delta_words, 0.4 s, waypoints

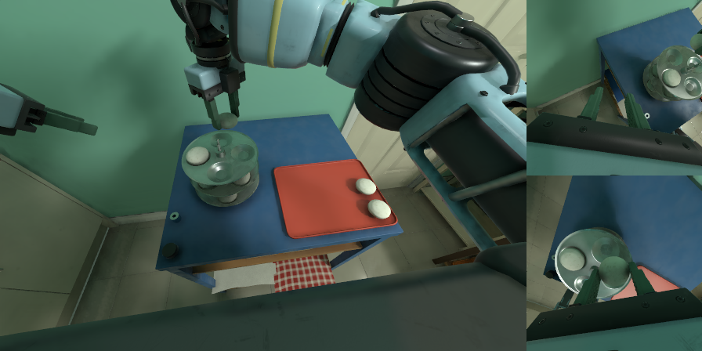R -89 250 367, 0 100 -1, 62 0 79, 51. L -369 220 298, 29 80 52, 87 0 -50, 40. Base. Camera 1250, 0 79 61, 100 0 0

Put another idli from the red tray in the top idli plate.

R left 24 down 18 away 2 tipaway 0 close 4 L right 1 down 1 B500500500
